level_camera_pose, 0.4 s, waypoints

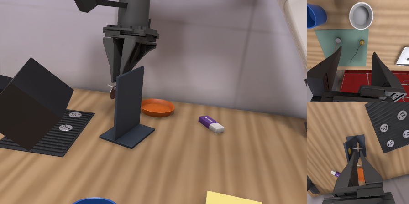R -47 183 561, 0 97 -23, -91 10 39, 12. L -126 167 133, 2 100 3, -34 3 -94, 75. Camera 1097, 3 37 93, 100 -9 0
R488546390500597477409510539012 L468542283502600503466503406075

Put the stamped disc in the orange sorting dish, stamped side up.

R488549390503597476409513539012
